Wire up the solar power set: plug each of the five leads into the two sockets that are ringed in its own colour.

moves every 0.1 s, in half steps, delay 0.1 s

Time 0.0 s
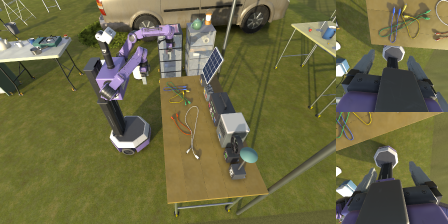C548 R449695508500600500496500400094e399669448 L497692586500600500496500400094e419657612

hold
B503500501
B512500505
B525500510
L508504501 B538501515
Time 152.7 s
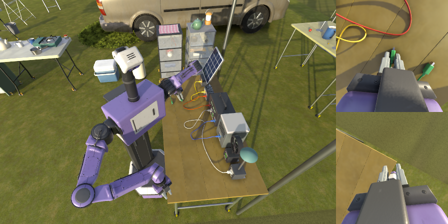C548 R488761317525593473425500433024e400689300 L522784540533591475415518451017e542674512

L505502512486500529500
hold
L500500502
L498500500500500502483
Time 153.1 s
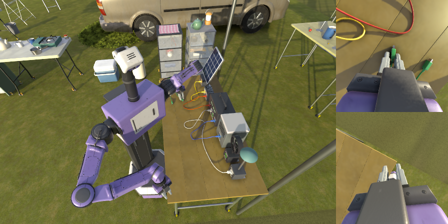C548 R488760318525593473425500433024e400689300 L522785542519593468413500451017e543673511

hold
hold
hold
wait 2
L500500500500500498514
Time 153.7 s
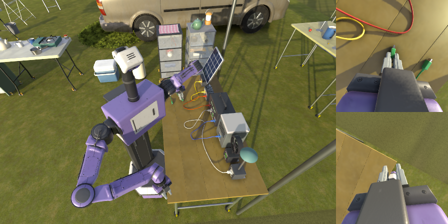C548 R488760317525593473425500433024e400689300 L522785542518593467413500451009e543673511

hold
hold
hold
L500488500
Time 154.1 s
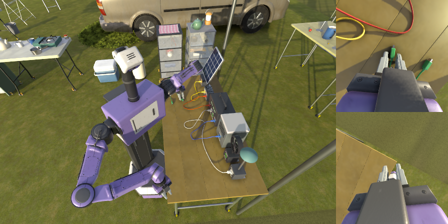C548 R488760318525593473425500433024e400689300 L522785542519593467413500451023e543673511

L500468498502500496500
L498452496509500483500
L495448488521500463500
L491456483525500452500
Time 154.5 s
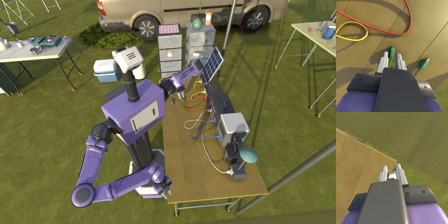C548 R488760318525593473425500433024e400689300 L522779541524592470413506451023e544671509

L491466483527500452500
L491476485523500461500
L495484490516500471500
L496490494509500483500
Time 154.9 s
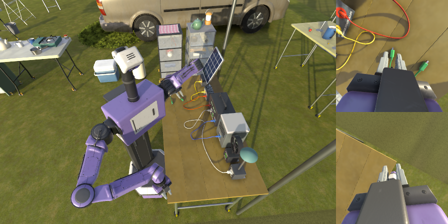C548 R488760317525593473425500433024e400689300 L521773538549586485420538454023e544670510

hold
hold
hold
L506532496500496500494
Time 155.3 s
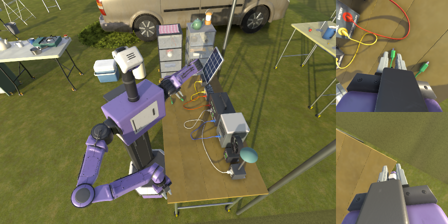C548 R488760317525593473425500433024e400689300 L520773538552584487421542455023e543670510

L510560495500492500500
L511566493
L504544498
L508520503
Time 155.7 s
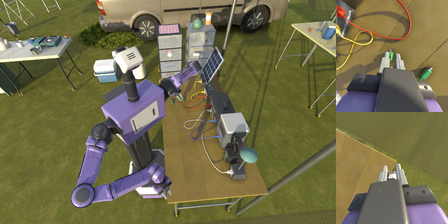C548 R488760318525593473425500433024e400689300 L522782537553584488423542452017e542675512

L512506507
L515506509
L517508509498500502500
L515510509491500513500
